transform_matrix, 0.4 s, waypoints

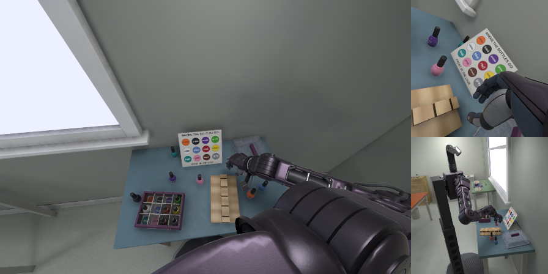R 313 -267 122, 2 1 -100, 99 14 2, 23, tips 13 21 104, 20 57 105, 5 58 105, -8 34 55, -18 33 50. Base. Camera 116 -37 719, 54 -27 -80, -46 -89 0
matrix: -0.143 0.990 0.018 0.313 0.990 0.142 0.005 -0.267 0.002 0.019 -1.000 0.122; gripper: 0.023; thumb: 0.013 0.021 0.104; index: 0.020 0.057 0.105; middle: 0.005 0.058 0.105; ring: -0.008 0.034 0.055; little: -0.018 0.033 0.050
base: 0.000 0.000 0.000

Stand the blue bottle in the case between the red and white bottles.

matrix: 0.343 0.939 -0.003 0.216 0.939 -0.343 0.001 -0.377 0.000 -0.003 -1.000 0.102; gripper: 0.024; ring: -0.009 0.033 0.056
